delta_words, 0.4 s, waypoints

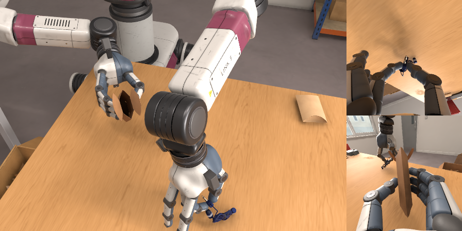R -113 526 522, 30 18 -94, -95 0 -31, 20, tips 0 -20 145, 23 18 147, 0 18 147, -23 18 147. L 65 577 312, 26 96 -6, 76 -17 63, 5, tips 0 13 145, 23 -82 143, 0 -9 146, -23 -87 141. Camera 643, 0 73 68, 100 0 0

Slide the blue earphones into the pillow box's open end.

R right 0 ccw 1 close 14t500507498i500495499m500496499r500496499 L right 10 up 40 away 10 tipaway 0 close 5t500496498i500500500m500507497r500501500
